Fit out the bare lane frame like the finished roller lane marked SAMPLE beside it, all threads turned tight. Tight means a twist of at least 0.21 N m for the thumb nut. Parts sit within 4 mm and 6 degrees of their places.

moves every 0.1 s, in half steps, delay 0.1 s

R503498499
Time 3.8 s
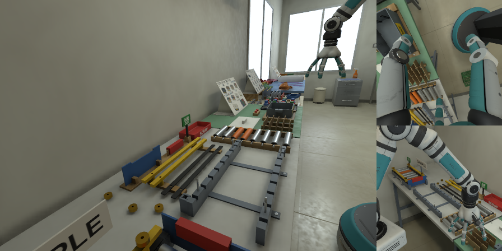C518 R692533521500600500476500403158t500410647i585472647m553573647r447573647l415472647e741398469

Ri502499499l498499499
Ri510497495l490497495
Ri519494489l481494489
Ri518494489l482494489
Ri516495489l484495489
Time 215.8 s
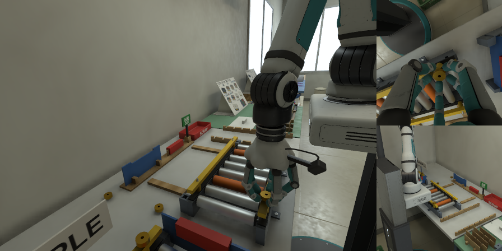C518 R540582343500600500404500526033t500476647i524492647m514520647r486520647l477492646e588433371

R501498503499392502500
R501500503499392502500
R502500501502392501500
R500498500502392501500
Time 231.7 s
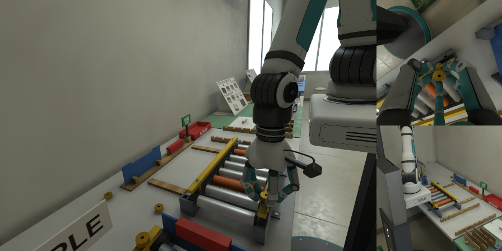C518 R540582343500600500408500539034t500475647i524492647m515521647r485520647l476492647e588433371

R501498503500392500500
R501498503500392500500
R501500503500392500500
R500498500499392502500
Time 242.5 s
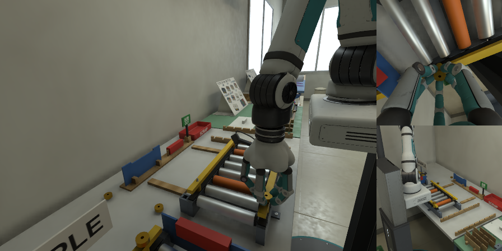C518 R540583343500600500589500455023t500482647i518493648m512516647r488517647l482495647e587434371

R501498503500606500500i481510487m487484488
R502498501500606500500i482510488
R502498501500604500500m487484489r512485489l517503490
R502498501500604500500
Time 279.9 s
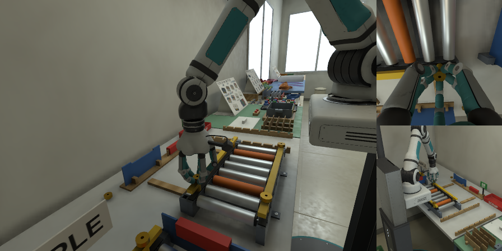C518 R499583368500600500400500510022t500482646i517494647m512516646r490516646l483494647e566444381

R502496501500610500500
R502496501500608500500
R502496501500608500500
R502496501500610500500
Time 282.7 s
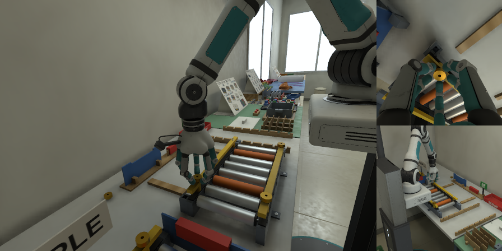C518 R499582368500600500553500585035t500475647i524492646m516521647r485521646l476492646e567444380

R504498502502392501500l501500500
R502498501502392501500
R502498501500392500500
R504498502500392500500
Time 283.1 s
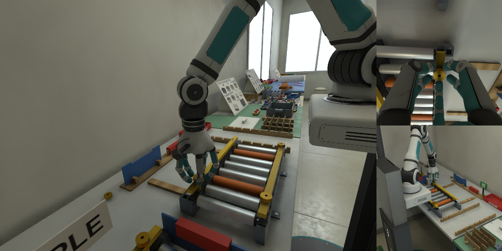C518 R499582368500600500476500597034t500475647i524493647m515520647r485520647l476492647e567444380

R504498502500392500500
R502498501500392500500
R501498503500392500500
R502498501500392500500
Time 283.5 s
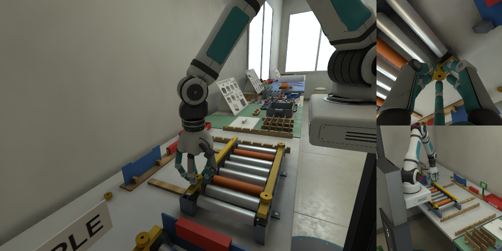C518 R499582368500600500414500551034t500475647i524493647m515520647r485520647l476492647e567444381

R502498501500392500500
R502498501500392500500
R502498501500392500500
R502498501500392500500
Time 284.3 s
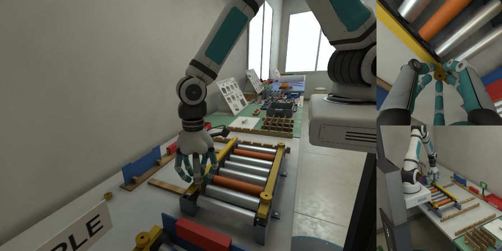C518 R499583368500600500451500413034t500475647i524493647m515520647r485520647l476492647e567444381

R504498502500392500500
R503498499500392500500
R503498499500392500500
R503498499500392500500
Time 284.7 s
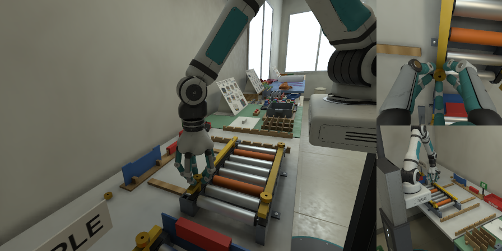C518 R499583368500600500528500404034t500475647i524493647m515520647r485520647l476492647e567444381

R502498501500392500500
R502498501499392502500
R502498501499392502500
R504498500500408500500
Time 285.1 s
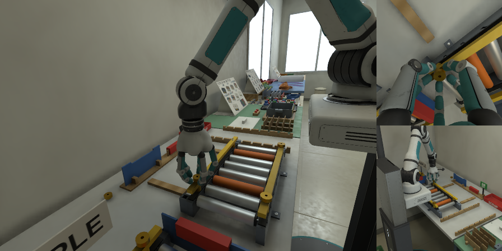C518 R499583368500600500588500452034t500475647i524493647m515520647r485520647l476492647e567444381

R503498499500450500500
R502498501500484500500
hold
hold
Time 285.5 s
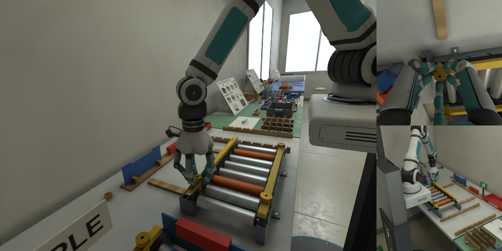C518 R499583368500600500600500493034t500475647i524493647m515520647r485520647l476492647e566444381

Rt500503500i496501500m498497500r502497500l502501500
R503498499501502503500t500506500i494501500m497495500r504495500l504502500
R503498499501508503500i494502500l504502500
R504498502500518500500t500506499i494502499m497495499r504495499l505501500
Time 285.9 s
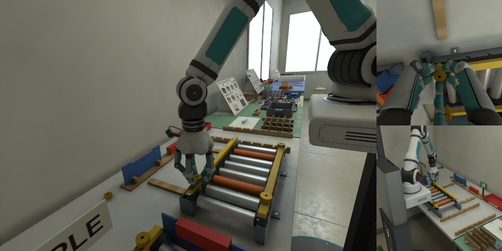C518 R499583368499600500600501492027t500479647i521493647m513518647r487517647l478493647e567444380

R502498501498550499500t500506499i498501499m499499499r504495499l505501500
R502498501500584500500t500501500i497501499m499499499r501498499l501500500
R502498501500602500500t500504497i491503495m494493496r505492495l507502496
R504500502500604500500t500509494i484505491m489487492r508486491l513504492
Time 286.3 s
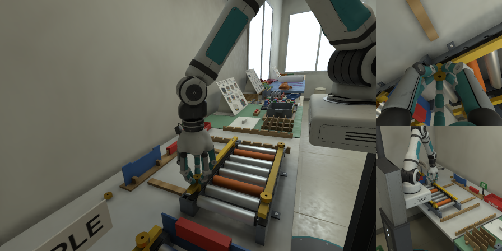C518 R499583368500600500587500450024t500481647i519494648m513517647r489517648l481494647e567444380

R504498502500606500500t500513492i480507488m486484489r511483488l518506489
R502498501500606500500m487485489l517506490
R502496501499604502500t500512494r511484489
R502496501499604502500i482506490m487486490
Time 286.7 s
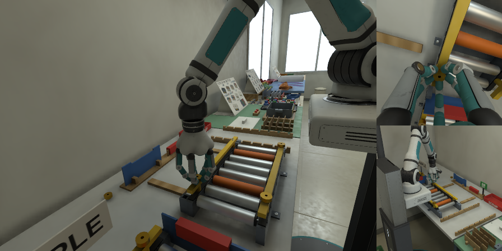C518 R499583368500600500527500404021t500482646i518494647m512515646r489515646l482494646e566444380

R502496501500606500500
R502496501500606500500
R502496501500606500500
R502496501499604502500
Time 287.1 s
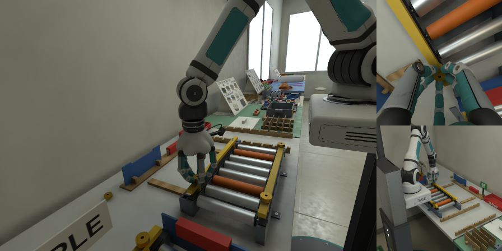C518 R499583368500600500452500412021t500482646i518494647m512515646r489515646l482494646e567444380

R502496501499604502500
R502496501500606500500
R502496501500606500500
R502496501499606502500
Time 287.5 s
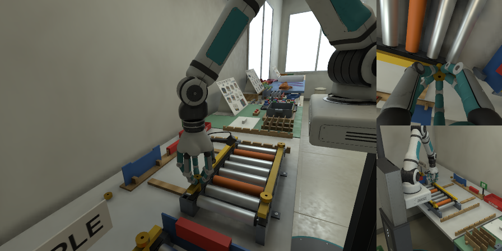C518 R499583368500600500404500470021t500482646i518494647m512514646r489515646l482494646e567444380

R502496501499604502500
R502496501500604500500
R502496501500606500500
R502496501499606502500m486487490r510484490
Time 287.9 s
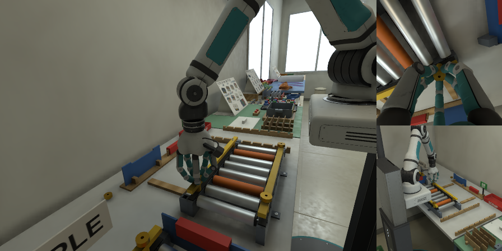C518 R499583368500600500411500545021t500482646i518494647m512514646r490515646l482494646e567444380

R502496501499606502500
R502496501500604500500
R502496501500594500500
R502496501499580502500i483509490m484488489r508483489l517504490
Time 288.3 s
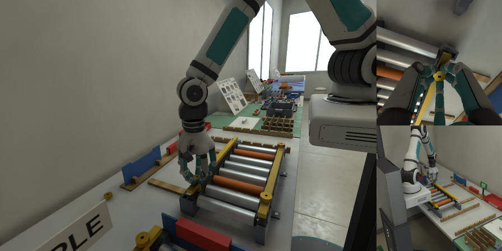C518 R499583368500600500466500594021t500482646i517492647m514514646r491516647l482495646e566444380

R502496501499566502500
R502496501500552500500i484510490m482490489r506481489l517502490
R502496501500530500500
R502496501500512500500i485512491m481491490l517500491
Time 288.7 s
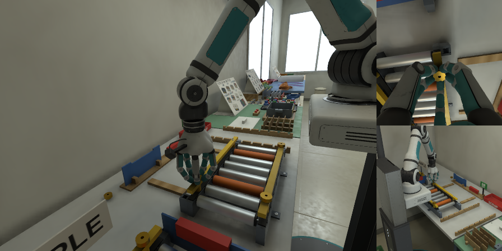C518 R499583368500600500509500600022t500482646i516492646m514513646r492517647l482497646e567444380

R504496502t500513493i487512491m481492490r505479489l518499490
hold
R504496502500504500500t501514492i486513490m479491489r505477488l521499489
R504496502500518500500t501515491i486514489m479490488r506476486l522499488
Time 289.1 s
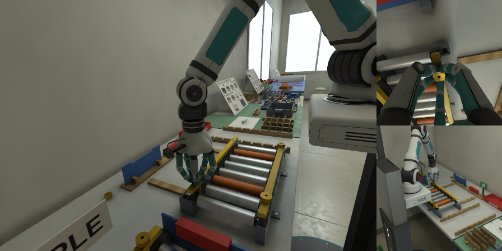C518 R499583368500600500511500599021t500482646i515492646m514513646r491517647l481496646e566444380

R504496502500534500500m478490488r505476487
R506496500500542500500m478491488
R506496500500540500500t501515492i487514490r505475486l522499487
R506496500500526500500
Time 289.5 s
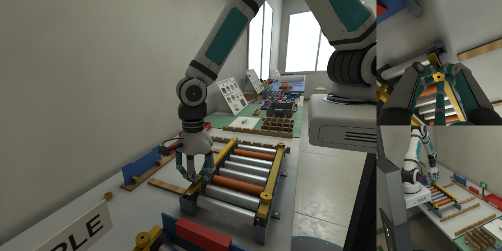C518 R499583368500600500533500594021t500482646i515493646m512513646r491517647l481496646e566444380

R504496500500512500500i487515490m484488488r502474486l523498487
Ri486516490m487486489
hold
Rt500512493i488508492m490489492r505480489l517501491
Rt500504498i496504497m496496497r501493497l506500497
Rt500499500i500500499m500501500r499500500l499500500
Ri501501500r499500500
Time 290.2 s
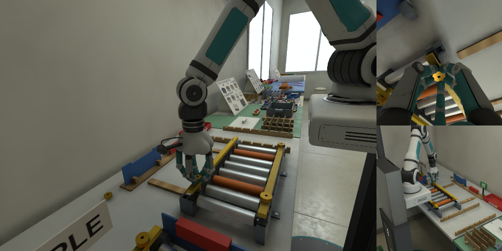C518 R499583368500600500540500592021t500482646i516492646m508516646r493518647l481495646e566444380

Ri501501500r498500500l499499500
Rt500499500m499501500r499500500
Rt500497499i502500499m501502499r497501499l497499499
Rt500493499i508499499m504505499r494504499l494498500
Rt500494500i509499499m506505499r493504499l495497500
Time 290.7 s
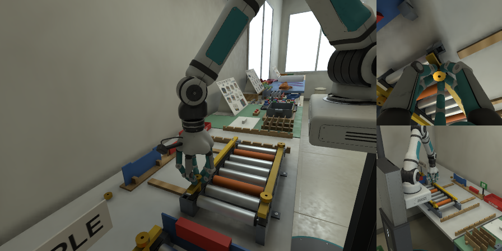C518 R499583368500600500541500591026t500479646i518491647m509519647r491520647l479495646e567444380

Ri507500500m505503500r495502500l497498501
R502494501i503500501m503500501
R497474503499494502500i500501501
R485456505499482502500
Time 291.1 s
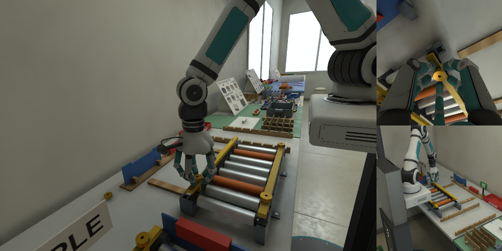C518 R499583368500600500541500591038t500473646i526491646m515523646r484522646l474492646e567444380

R452466510500454504500m501500500
R421488517501424507500
R403504520503406508500
R399510523505402509500
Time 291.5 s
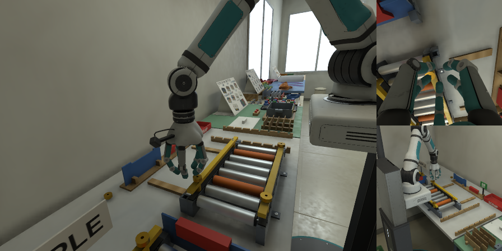C518 R489577370497600500509500600038t500473647i525492647m516522646r484522646l474492646e565445382

R400512521507402509500
R402510522507402509500
R402510522509402510500
R402510522511404511500
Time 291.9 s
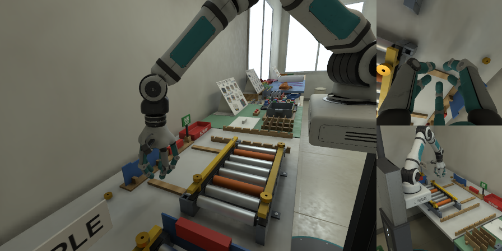C518 R467579374492600500441495581038t500473647i525492647m516522646r484522646l474492646e554456383

R400510521511404509500
R400510521513402510500
R402512522515402511500
R405512521515406511500
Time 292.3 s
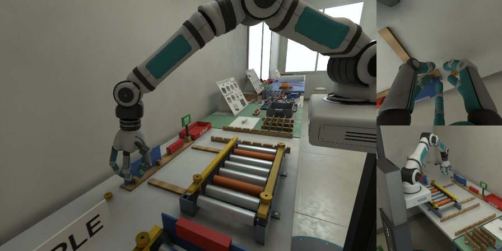C518 R445582379486599500403486522038t500473647i525492647m516522646r484522646l474492646e544471385

R419522518514420508500
R431532514512434507500
R455538509508454508500
R481538505504478506500
